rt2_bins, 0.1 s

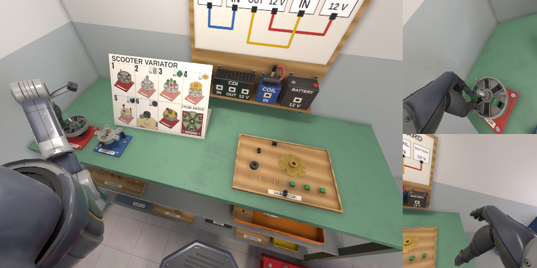R 338 -408 1130, 46 15 -87, 81 -46 36, 96, tips 15 -12 123, 21 106 124, 4 106 125, -13 107 122, -28 104 102. L 380 694 901, -7 4 -100, -43 -90 0, 3, tips 16 -34 124, 16 -58 125, 6 -45 62, -10 -43 56, -22 -42 51. Base. Head 18 52. Camera 104 24 1422, 59 19 -78, 31 -95 0

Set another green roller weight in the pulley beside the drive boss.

0 128 128 128 128 128 128 0 128 128 128 128 128 128 128 128 128 128 128 128 128 128 128 128 128 124 128 128 128 255 128 128 128 128 128 128 128 128 128 128 128 128 128 128 128 128 128 128 128 128
